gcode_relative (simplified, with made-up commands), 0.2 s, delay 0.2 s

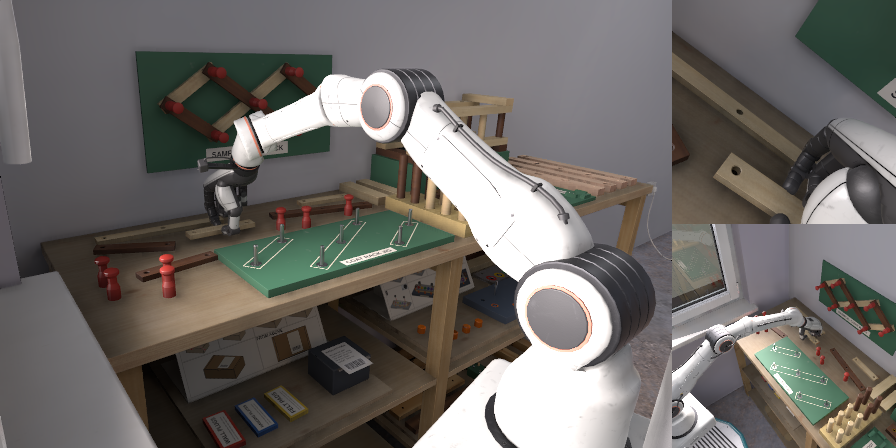R 890 -143 6, 2 -1 -100, 97 -24 2, 11, tips 24 43 154, 25 89 156, 9 62 97, -14 57 87, -30 57 78. Base. Camera -38 579 444, 59 -74 -34, -77 -63 3

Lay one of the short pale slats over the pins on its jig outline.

G91 G1 X-21.2 Y2.4 Z29.9 A-0.1 B-0.1 C6.5 S0.0
M100 (middle) -0.5 0.5 -2.6
M100 (ring) -0.4 0.4 -2.5
M100 (little) -0.3 0.7 -1.9
